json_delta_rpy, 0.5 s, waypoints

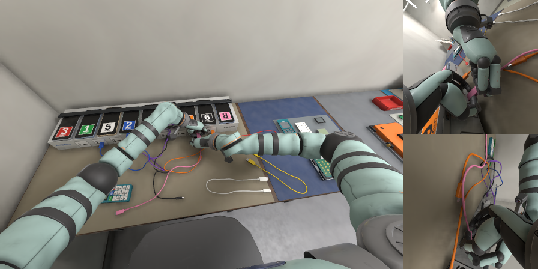R 507 -64 781, 72 1 -69, 0 100 0, 6, tips 15 26 90, 15 52 91, 5 37 62. L 531 -66 779, 6 -11 -99, 0 99 -11, 5, tips 15 -27 91, 15 -52 92, 5 -38 53. Base. Head -9 46. Camera 153 -13 1329, 57 -10 -82, -15 -99 2

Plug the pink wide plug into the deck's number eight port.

{"right": {"position": {"x": 2.0, "y": 0.0, "z": -3.8}, "grip": 0.00, "thumb": {"thumb_x": 1.0, "thumb_y": 7.3, "thumb_z": -2.3}, "index": {"index_x": 1.5, "index_y": -8.9, "index_z": -2.4}, "middle": {"middle_x": 0.0, "middle_y": -0.2, "middle_z": -1.3}}, "left": {"position": {"x": 0.5, "y": 0.2, "z": -0.2}, "rotation": {"roll": 0.0, "pitch": 0.1, "yaw": 0.1}, "grip": 0.00, "thumb": {"thumb_x": 0.3, "thumb_y": -11.6, "thumb_z": -6.0}, "index": {"index_x": 2.2, "index_y": 11.5, "index_z": -6.4}, "middle": {"middle_x": 0.0, "middle_y": 0.0, "middle_z": -0.1}}}
